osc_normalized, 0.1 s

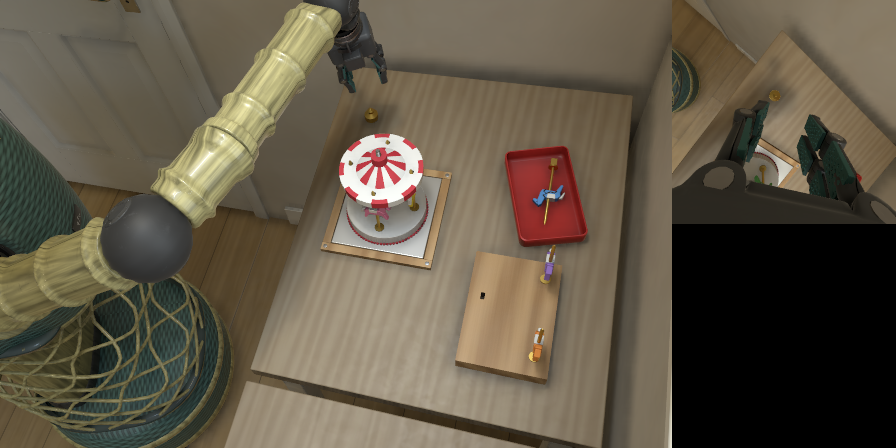R 824 119 183, 15 19 -97, 99 1 15, 50. Camera 817 -785 1177, -7 51 -86, 98 -11 -15

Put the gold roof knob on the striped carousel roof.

[0.002, 0.048, -0.126, -0.067, 0.041, 0.174, 0.12]
